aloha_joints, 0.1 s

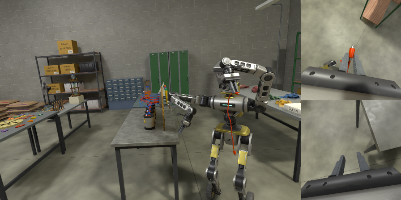R joints 117 63 -126 135 -112 93 -49, 364 -322 903, 25 -43 -86, -87 -50 0, 36. L joints 152 12 -108 73 -62 114 -80, 405 113 1278, 32 38 -87, 77 -64 0, 15. Torso joints 352. Base. Camera 1615 346 1500, -78 -59 -21, -59 80 -7
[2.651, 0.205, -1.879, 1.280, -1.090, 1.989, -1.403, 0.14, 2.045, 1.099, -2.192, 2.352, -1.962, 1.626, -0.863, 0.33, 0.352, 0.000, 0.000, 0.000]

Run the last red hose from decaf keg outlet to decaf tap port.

[2.650, 0.204, -1.879, 1.278, -1.090, 1.989, -1.405, 0.00, 2.045, 1.098, -2.192, 2.350, -1.962, 1.625, -0.863, 0.33, 0.352, 0.009, 0.000, -0.009]
